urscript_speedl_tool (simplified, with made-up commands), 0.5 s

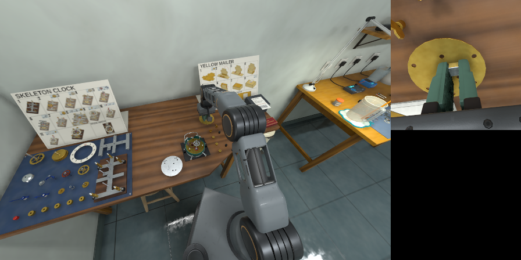R 61 592 558, -1 100 0, -96 -1 -29, 11. Base. Head 17 52. Camera 643, 0 79 61, 100 0 0

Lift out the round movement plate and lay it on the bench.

speedl(in_tool([-0.018, -0.015, 0.059, 0.00, 0.00, 0.00]), a=5)
rq_move(255)
set_base([0.000, 0.000, 0.000])
set_head([0.00, 0.00])
